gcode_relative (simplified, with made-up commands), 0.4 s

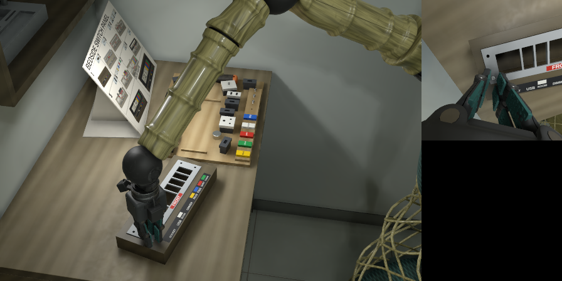R 887 -174 851, 0 0 -100, -97 -25 0, 16. Base. Camera 1052 649 1868, -28 -70 -65, -93 36 0

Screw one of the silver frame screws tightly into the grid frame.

G91 G1 X-4.4 Y-3.6 Z-4.6 A-0.3 B0.0 C38.9 S15.6
